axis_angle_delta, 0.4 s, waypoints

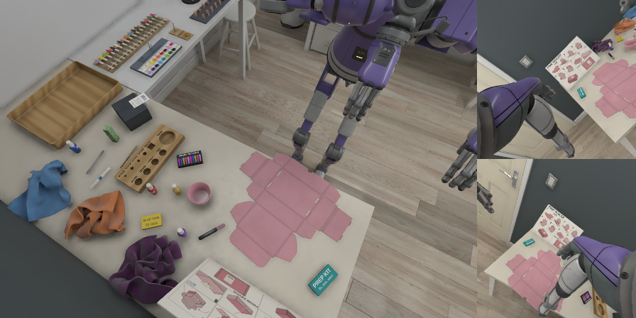R 415 67 1192, 0 0 -100, 100 0 0, 96, tips 15 -12 123, 21 106 124, 4 106 125, -13 107 122. L 449 324 1137, 16 7 -98, -97 18 -15, 96, tips 15 12 123, 21 -106 124, 4 -106 125, -13 -107 122. Base. Camera 958 24 1700, -41 -26 -88, -51 86 -2

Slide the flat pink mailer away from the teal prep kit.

right position: 0.0 0.0 0.0; rotation: 0.36 0.92 0.16 0.1
left position: 9.5 -6.1 -11.1; rotation: 0.11 -0.99 -0.06 4.8; middle: 0.0 0.0 0.0
base: 0.0 0.0 0.0
